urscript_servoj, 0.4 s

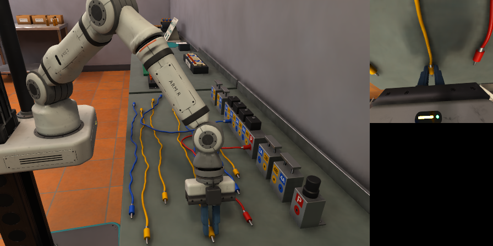R joints 45 48 91 -31 31 74, 472 -493 866, -4 -34 -94, 100 -7 -1, 13. Torso joints 527. Base. Camera 303 -938 1377, 20 88 -44, 98 -22 1
servoj([0.7843, 0.8454, 1.5936, -0.5336, 0.5436, 1.2962])
rq_move(225)
set_torso([0.527])
set_base([0.000, 0.000, 0.0000])

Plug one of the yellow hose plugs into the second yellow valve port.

servoj([0.7731, 0.8063, 1.6180, -0.5239, 0.5596, 1.2946])
rq_move(255)
set_base([0.000, 0.000, -0.0001])
